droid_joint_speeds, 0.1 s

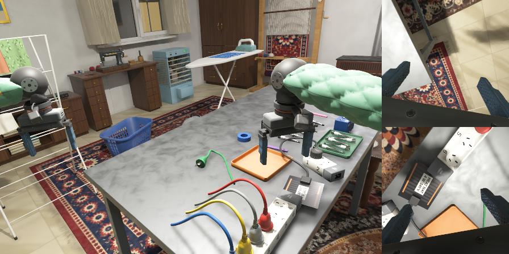R joints 24 105 -16 109 106 -94 14, 549 -686 148, 0 0 -100, 0 100 0, 110. L joints 104 22 -88 91 -77 97 -110, 781 -41 171, 0 0 -100, 0 100 0, 110. Torso joints 430. Camera 46 -364 498, 90 -14 -40, -19 -98 -9

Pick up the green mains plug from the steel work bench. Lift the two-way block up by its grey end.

[0.06, 0.00, -0.06, 0.01, -0.01, 0.01, 0.00, 0.00, 0.00, 0.00, -0.01, 0.01, 0.00, -0.01, 0.01, 0.00, -0.021]
